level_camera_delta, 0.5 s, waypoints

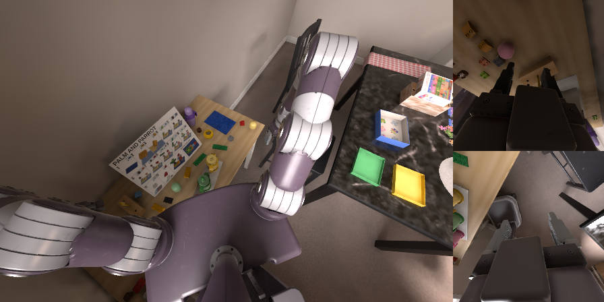R 241 691 431, 0 100 0, 95 0 32, 80. L -569 794 78, 2 100 1, -25 0 97, 58. Base. Camera 940, 0 89 46, 100 0 0

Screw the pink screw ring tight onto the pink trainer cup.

R499500500500500500500 L362582414499452501500 B500500500
